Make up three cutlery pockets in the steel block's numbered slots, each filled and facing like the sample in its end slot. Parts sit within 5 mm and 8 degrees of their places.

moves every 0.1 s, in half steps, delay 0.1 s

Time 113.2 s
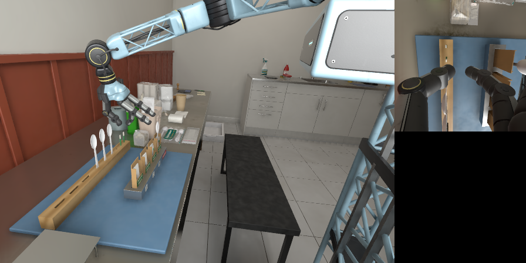C522 R424578459515596523598487486017t500479676i530624657m500519678r470625657e518466461

R480572508503498507500e483548486
R494570501
R500554500
R503530499502500501500
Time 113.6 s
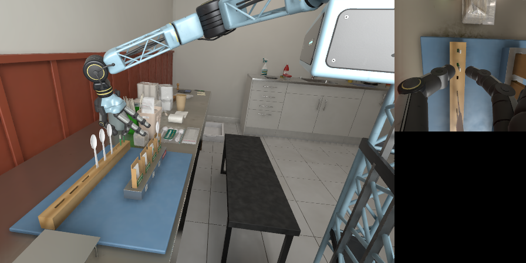C522 R421591460513596524599490487017t500479676i530624657m500519678r470625657e515475459

hold
R500500500
hold
Rt500501500m500499500
R501498498500496500500t500504500m500495500
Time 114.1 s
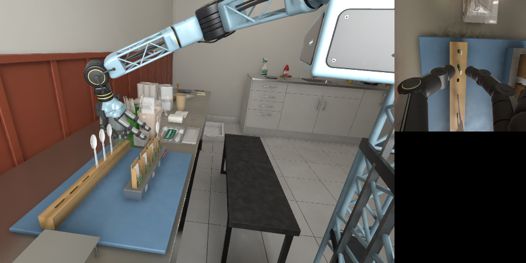C522 R421593460513596524599490486017t500479676i530624657m500519678r470625657e515475458

R502496497500494500500
R501498498t500504500m500495500
R500500500502498501500t500504500m500495500
Rt500504500m500495500
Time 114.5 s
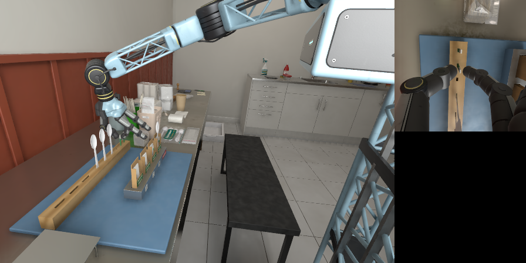C522 R421592460512596525599490489007t500483676i530624657m500514678r470625657e515475459

R500500500500500500500t500504500m500495500
Rt500504500m500495500
Rt500504500
Rt500501499i500499501m500497498
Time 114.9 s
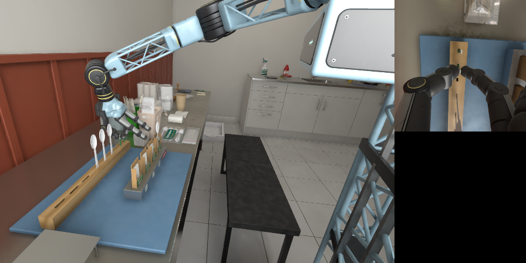C522 R421592460512596525599490489000t500487676i530624657m500510679r470625657e515475459

R500496500t500501499i500496503m500495497r500497503
R500476500t500503499i500495504m500493498r500495504
R500452500i500495504m500494498r500494505
R504434498t500504499i500492506r500495504
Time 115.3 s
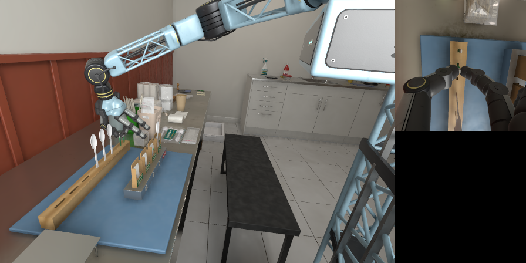C522 R421588460512596525599491489000t500486676i530620661m500509678r470620661e516471459

R511430491i500492506m500495498r500494504e513460513
R528428470499500497500e526454518
R546430447499502494500i500496503r500495503
R565434426499502494500r500496503
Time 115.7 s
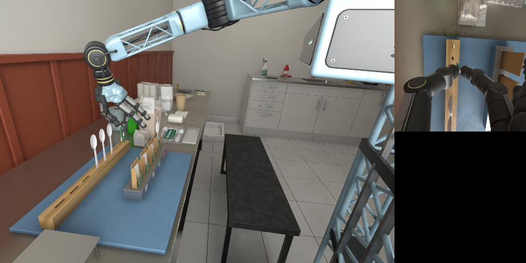C522 R426573454513596525599490489000t500486676i530612667m500509678r470613666e521461463

R576446414497502493500
R585456408497502491500e533464515
R586464406497502491500e525476513
R587474405497502491500e519484508
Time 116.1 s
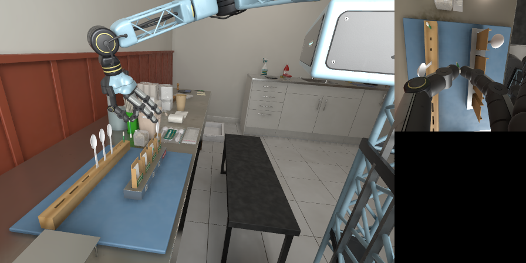C522 R443563436517595525598485488000t500486676i530611668m500509678r470610668e528453467

R579482409498502492500e511484505
R567502427
R543508452498502496500
R523512477
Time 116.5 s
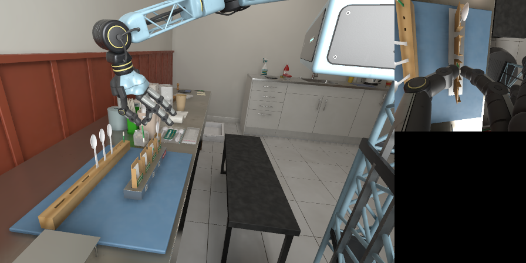C522 R457562422520595524598483488000t500486676i530611668m500509678r470610668e530451468

R507506490
hold
hold
R500514500499502497500
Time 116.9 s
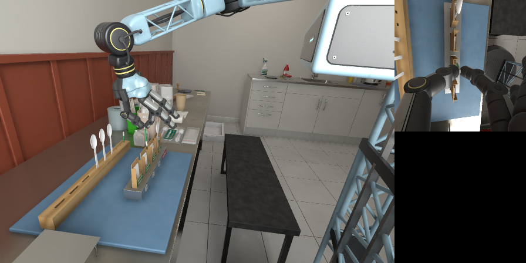C522 R458562420521595523597482487000t500486676i530611668m500509678r470610668e530451467

R502528501
R502538501499502497500
R501540503
R501540503
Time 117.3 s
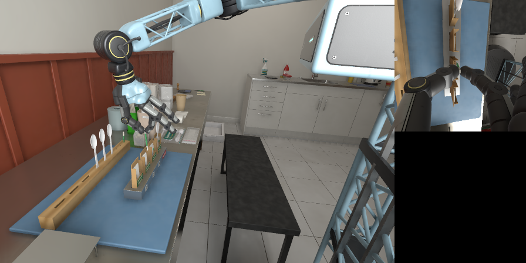C522 R458569421523595523597480486000t500486676i530611668m500509678r470610668e528455467

R499540502
R500540500e500532500
R500540500
R503532499
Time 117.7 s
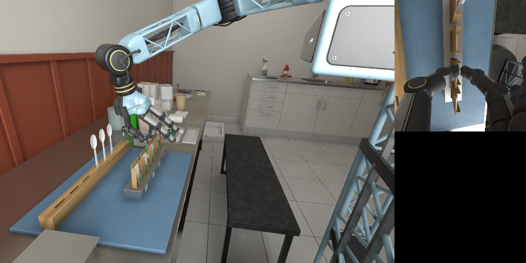C522 R458578421523595523597480486000t500486676i530611668m500509678r470610668e527462466

R503524499
R503512499
hold
R500500500
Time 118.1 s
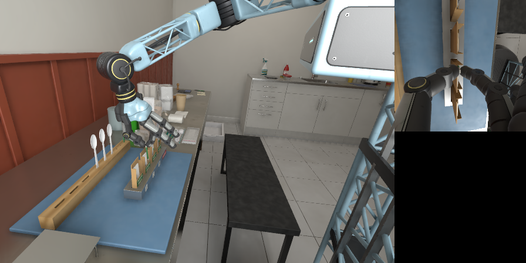C522 R459581421523595523597480486000t500486676i530611668m500509678r470610668e526463466

hold
Rt500503499m500496499
R500498500t500501500m500499500
R500496500t500499500m500500499
Rm500500499
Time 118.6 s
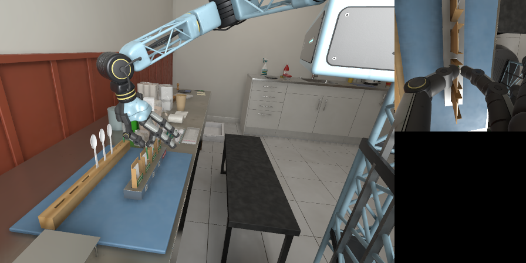C522 R458581421523595523597480486000t500486676i530611668m500510679r470610668e526463466

Rt500499500m500501500
Rt500499500m500501500
Rt500496500m500503500
Rt500493500i500505497m500508500r500505497
R499496502i500509493m500508500r500509493
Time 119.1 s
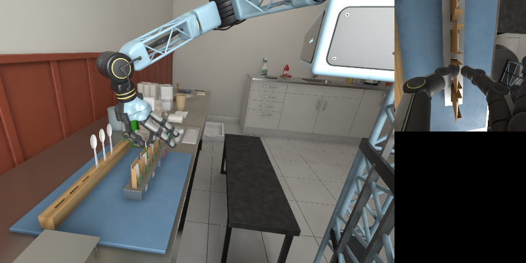C522 R458581421523595523597480486005t500483676i530611668m500512678r470611668e526463466

R495478507t500496500i500510492r500510492
R488458518i500505496r500508493
R470448540501500503500i500504497r500506495e510468507
R451452564i500505496r500504497e510476507
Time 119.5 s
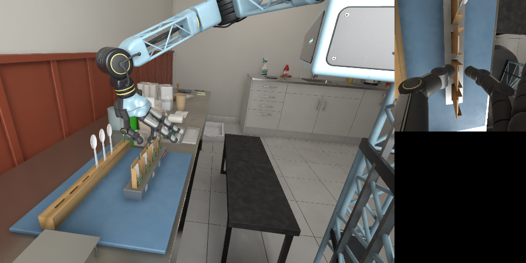C522 R457575423523595523597480486017t500479676i530618663m500519678r470621660e527458467

R436458587499500504500i500505496e507482505
R429466597501498506500i500504496r500501499e498482499
R427476600503498507500i500503497e489492495
R424488601503500507500
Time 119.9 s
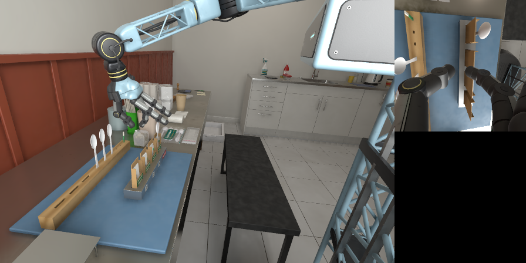C522 R443567441520595523598483487017t500478676i530623659m500519678r470624658e527455466

R424506601503500507500r500503497
R428526598503498507500
R441554583503498507500
R451576564503500507500e475564483
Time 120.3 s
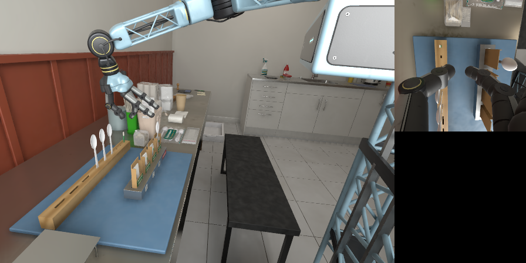C522 R426571463516596523598487487017t500478676i530624657m500519678r470622659e521460463

R471592538503500507500
R485592519
R495578507
R498556499
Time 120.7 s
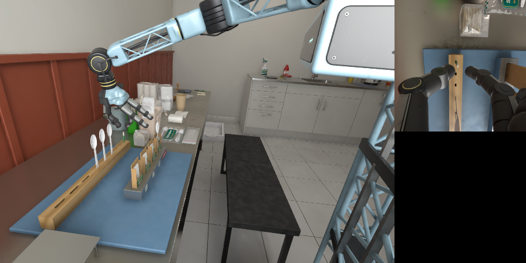C522 R422588469514596524598489486017t500478676i530624657m500519678r470622659e517473460

R499532497
hold
hold
hold
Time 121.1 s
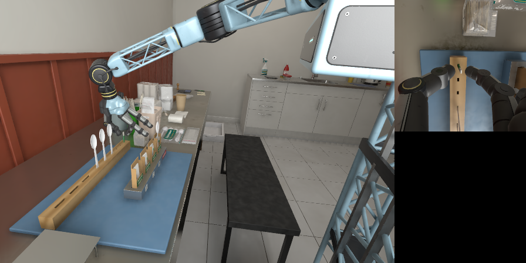C522 R422592469513596524599490487017t500478676i530624657m500519678r470622659e516475459

R503500499502496501500t500504500m500496500r500503498
R504500498501492503500t500506500m500494500
hold
Rt500506500m500494500
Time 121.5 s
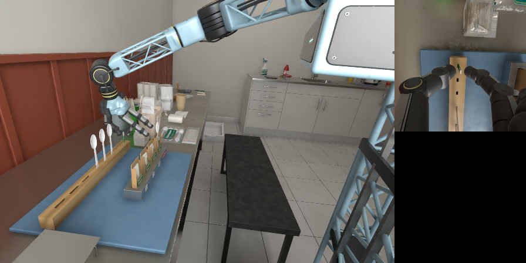C522 R422593468511596525599491490010t500482676i530624657m500515679r470624658e518474460

Rt500506500m500494500
Rt500506500m500494500
Rt500502499m500498499
Rt500503498i500497503m500495497r500497503
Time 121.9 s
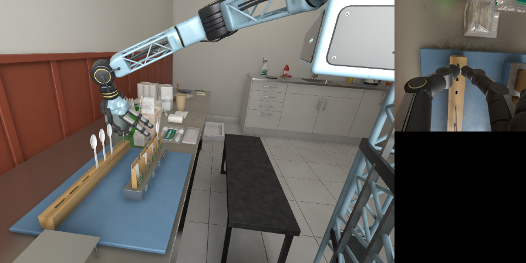C522 R422592468511596525599491490000t500487677i530624657m500510679r470625657e518474460

Ri500493506r500493506
R500496500t500504499m500493498r500493506
R500476500m500494498r500493505
R500454500i500495504r500494505
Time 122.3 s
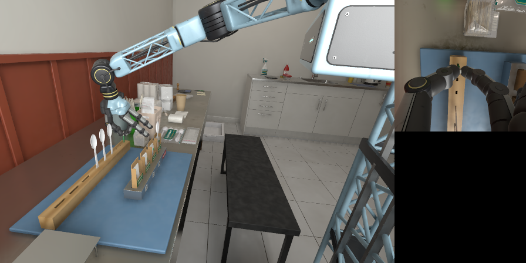C522 R422592468511596525599491490000t500487676i530618662m500510678r470618662e518473460

R501438498i500495504r500494504
R505438489501500498500e510464510
R514438469
R527442443499500497500
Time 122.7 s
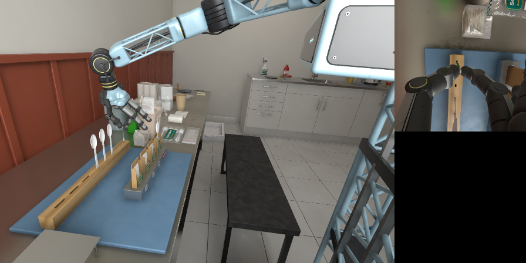C522 R423580467511596526599491490000t500487676i530613666m500510678r470611667e521465463

R538444420498500496500r500499501
R548452402499502494500
R552460393497502493500
R551466390497502493500e502480501
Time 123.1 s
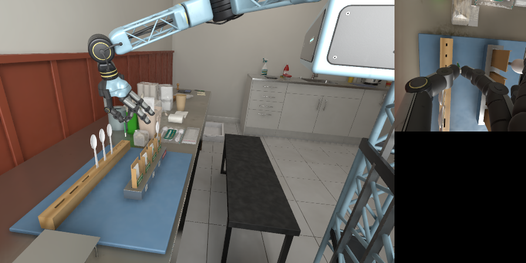C522 R431569450513596526599489490000t500487676i530613667m500510678r470611668e524456465

R553470388497502493500e501486498
R553476388497504493500e491488496
R554482386498502492500e484490491
R552480385497502493500e481490489
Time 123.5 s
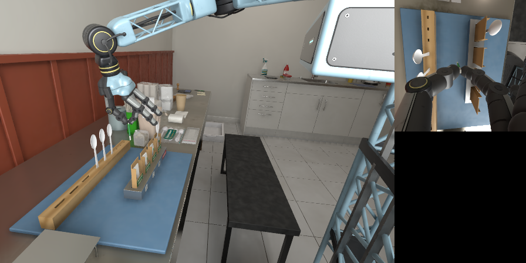C522 R442563428517595525598486488000t500487676i530613667m500510678r470610668e523452464

R554492386497502493500e477502487
R549494397497502493500e475504487
R538504420e476510486
R524512444e479514488
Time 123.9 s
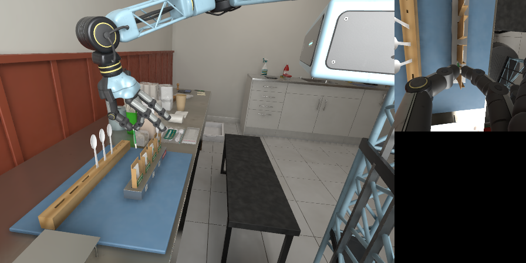C522 R454561404520595524598482487000t500487676i530613667m500510678r470610668e518452462

R515514471
hold
hold
hold
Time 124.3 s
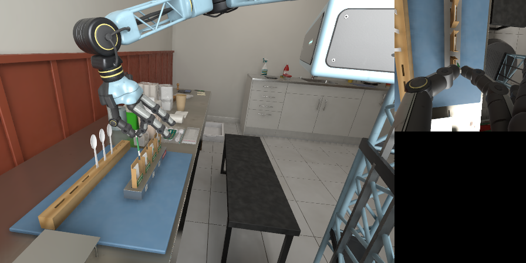C522 R456562401521595524597482487000t500487676i530613667m500510678r470610668e517454461

R498514499
R499528497500502500500
R498538499
R499540502
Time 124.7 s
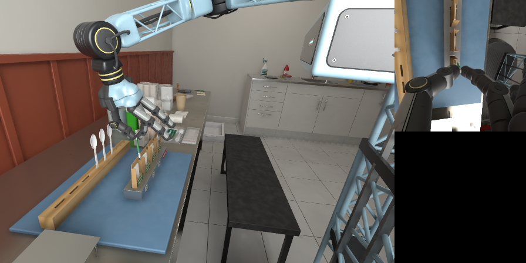C522 R456566400521595523597481487000t500487676i530613667m500510678r470610668e516457460

R501540503
R502540504e499530497
R499540502e498530499
R500540500e498526499
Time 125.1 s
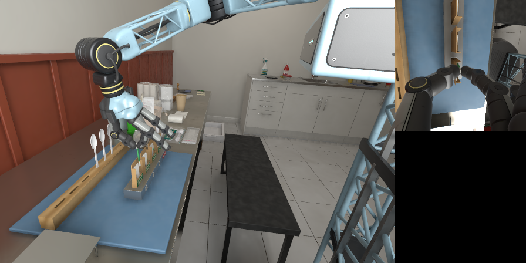C522 R456574401522595523597481486000t500487676i530613667m500510678r470610668e515462460

R503536499e498522499
R503522499e498516496
R504514498
hold
